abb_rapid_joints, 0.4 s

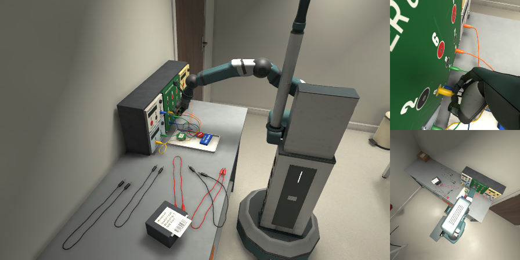R joints -98 53 59 50 124, -58 732 114, -57 51 -64, 69 -14 -72, 0, tips 16 38 105, 20 52 107, 7 45 64. Torso joints 620. Base. Camera -1168 298 857, 78 22 -58, 27 -96 0
MoveAbsJ [-97.6,52.7,58.7,49.5,124.1], vmax, fine, tool0;
g_MoveTo 0.0;
Set_thumb [16.0,37.8,105.1];
Set_index [20.2,52.2,107.1];
Set_middle [6.7,44.7,64.2];
Set_torso [619.9];
Set_base [0.0,0.0,0.0];

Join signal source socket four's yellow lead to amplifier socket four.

MoveAbsJ [-97.6,51.6,60.3,48.9,123.8], vmax, fine, tool0;
g_MoveTo 12.3;
Set_thumb [18.2,26.6,108.4];
Set_index [17.6,66.0,107.5];
Set_middle [5.8,43.1,73.7];
Set_base [0.1,0.0,-0.1];
